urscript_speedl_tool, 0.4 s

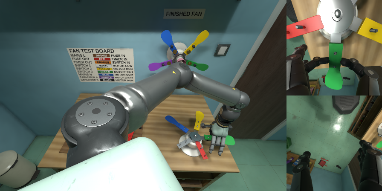R 537 334 -121, 0 100 0, -44 0 90, 126, tips 0 -75 145, 23 74 147, 0 74 147, -23 74 147. L 397 679 369, 1 100 -2, 18 2 98, 25, tips 0 24 128, 23 -77 145, 0 -19 130, -23 -80 145. Base. Head 64 42. Camera 786, 0 67 74, 100 0 0

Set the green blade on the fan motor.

speedl(in_tool([0.000, 0.000, 0.000, 0.00, 0.00, 0.00]), a=5) # right
rq_move(0) # right
set_thumb([0.000, 0.000, 0.000]) # right
set_index([0.000, 0.000, 0.000]) # right
set_middle([0.000, 0.000, 0.000]) # right
set_ring([0.000, 0.000, 0.000]) # right
speedl(in_tool([0.000, 0.000, 0.015, 0.00, 0.00, 0.00]), a=5) # left
rq_move(235) # left
set_thumb([0.000, 0.000, 0.000]) # left
set_index([0.000, 0.000, 0.000]) # left
set_middle([0.000, 0.000, 0.000]) # left
set_ring([0.000, 0.000, 0.000]) # left
set_base([0.000, 0.000, 0.000])
set_head([0.00, 0.00])
